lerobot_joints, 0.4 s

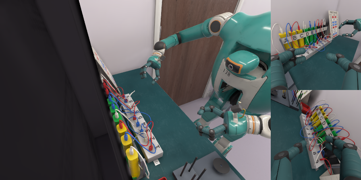R joints 4 62 -2 122 77 -35 27, 466 -263 186, 71 58 -41, 66 -34 67, 50, tips 0 -34 145, 12 33 147, -12 33 147. L joints 17 23 -8 125 56 -57 68, 461 69 200, 59 -76 -28, -79 -62 -1, 49, tips 0 34 131, 12 -32 132, -12 -32 132. Torso joints 484. Base. Camera 808 253 633, -34 -68 -65, -88 47 -4
{"right_j1.pos": 4.4, "right_j2.pos": 61.8, "right_j3.pos": -2.1, "right_j4.pos": 121.9, "right_j5.pos": 77.1, "right_j6.pos": -35.0, "right_j7.pos": 27.5, "right_grip.pos": 40, "right_thumb_x.pos": 0.0, "right_thumb_y.pos": -34.0, "right_thumb_z.pos": 145.4, "right_index_x.pos": 11.5, "right_index_y.pos": 33.0, "right_index_z.pos": 146.6, "right_middle_x.pos": -11.5, "right_middle_y.pos": 33.3, "right_middle_z.pos": 146.8, "left_j1.pos": 16.9, "left_j2.pos": 23.1, "left_j3.pos": -8.4, "left_j4.pos": 125.0, "left_j5.pos": 56.1, "left_j6.pos": -56.6, "left_j7.pos": 68.4, "left_grip.pos": 39, "left_thumb_x.pos": 0.0, "left_thumb_y.pos": 33.7, "left_thumb_z.pos": 130.6, "left_index_x.pos": 11.5, "left_index_y.pos": -32.5, "left_index_z.pos": 131.8, "left_middle_x.pos": -11.5, "left_middle_y.pos": -32.3, "left_middle_z.pos": 131.6, "t1.pos": 484.2, "forward.pos": 0.0, "left.pos": 0.0, "turn_left.pos": 0.0}

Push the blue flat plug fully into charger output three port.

{"right_j1.pos": -7.7, "right_j2.pos": 55.2, "right_j3.pos": 11.7, "right_j4.pos": 117.3, "right_j5.pos": 106.0, "right_j6.pos": -33.5, "right_j7.pos": 15.3, "right_grip.pos": 40, "right_thumb_x.pos": 0.0, "right_thumb_y.pos": -34.0, "right_thumb_z.pos": 145.4, "right_index_x.pos": 11.5, "right_index_y.pos": 33.1, "right_index_z.pos": 146.5, "right_middle_x.pos": -11.5, "right_middle_y.pos": 33.4, "right_middle_z.pos": 146.7, "left_j1.pos": 16.9, "left_j2.pos": 23.0, "left_j3.pos": -8.5, "left_j4.pos": 125.0, "left_j5.pos": 56.0, "left_j6.pos": -56.6, "left_j7.pos": 68.4, "left_grip.pos": 39, "left_thumb_x.pos": 0.0, "left_thumb_y.pos": 32.9, "left_thumb_z.pos": 130.1, "left_index_x.pos": 11.5, "left_index_y.pos": -32.5, "left_index_z.pos": 131.4, "left_middle_x.pos": -11.5, "left_middle_y.pos": -32.3, "left_middle_z.pos": 131.2, "t1.pos": 484.1, "forward.pos": -0.2, "left.pos": -0.1, "turn_left.pos": 0.0}
